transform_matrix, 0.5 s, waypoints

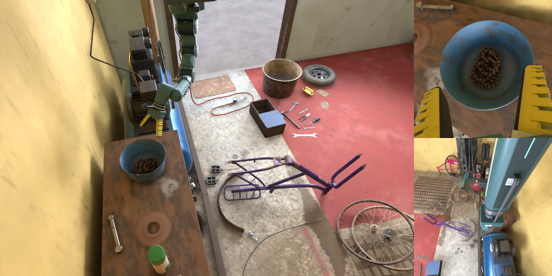R 455 -305 1172, 40 -50 -77, -78 -62 0, 92. Base. Camera 1453 -194 2196, -65 13 -75, 22 98 -3
matrix: 0.473 -0.784 0.403 0.455 -0.602 -0.621 -0.502 -0.305 0.643 -0.005 -0.766 1.172; gripper: 0.092
base: 0.000 0.000 0.000

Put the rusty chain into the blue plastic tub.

matrix: 0.474 -0.785 0.398 0.450 -0.604 -0.619 -0.501 -0.298 0.640 -0.003 -0.768 1.181
